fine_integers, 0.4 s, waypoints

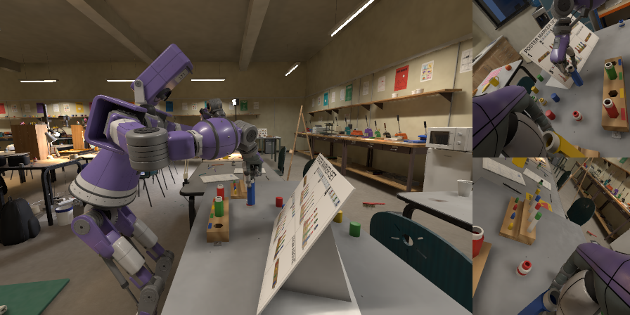R 524 -191 965, 1 0 -100, 43 90 0, 12, tips 15 27 124, 15 65 125, 7 44 65, -10 42 57. L 429 107 1097, 1 0 -100, -62 78 0, 13, tips 16 -27 124, 16 -65 125, 6 -45 62, -10 -43 56. Base. Camera 432 -963 1181, 5 99 -15, 100 -5 -1
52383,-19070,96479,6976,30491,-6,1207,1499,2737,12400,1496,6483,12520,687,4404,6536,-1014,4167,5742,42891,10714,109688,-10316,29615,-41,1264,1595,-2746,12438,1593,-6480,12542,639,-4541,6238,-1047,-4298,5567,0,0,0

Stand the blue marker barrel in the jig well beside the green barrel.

44369,-26693,97070,2268,31262,-19,0,1628,4340,11931,1735,4878,11990,685,4401,6299,-1012,4178,5653,42176,4030,118074,-7516,30529,10,0,1819,-4446,11936,1801,-4850,12031,639,-4551,6243,-1045,-4301,5560,0,3,0
